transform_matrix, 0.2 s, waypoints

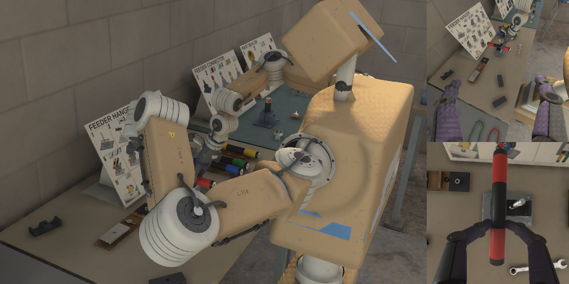R 481 -167 101, 39 0 -92, 0 -100 0, 19, tips 0 -18 145, 0 18 146. L 343 240 403, 31 -71 -63, -91 -42 2, 126, tips 0 75 146, 0 -74 147. Base. Camera -205 1060 894, 41 -81 -43, -88 -47 4
right matrix: 0.922 0.000 0.387 0.481 0.000 -1.000 0.001 -0.167 0.387 -0.001 -0.922 0.101; gripper: 0.019; thumb: 0.000 -0.018 0.145; index: 0.000 0.018 0.146
left matrix: 0.279 -0.908 0.312 0.343 -0.567 -0.418 -0.710 0.240 0.775 0.022 -0.631 0.403; gripper: 0.126; thumb: 0.000 0.075 0.146; index: 0.000 -0.074 0.147
base: 0.000 0.000 0.000

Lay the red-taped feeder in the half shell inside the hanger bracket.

right matrix: 0.921 0.001 0.389 0.481 0.000 -1.000 0.002 -0.167 0.389 -0.002 -0.921 0.102; gripper: 0.005; thumb: 0.000 0.008 0.132; index: 0.000 -0.020 0.123
left matrix: 0.279 -0.908 0.311 0.343 -0.566 -0.418 -0.711 0.240 0.775 0.022 -0.631 0.403
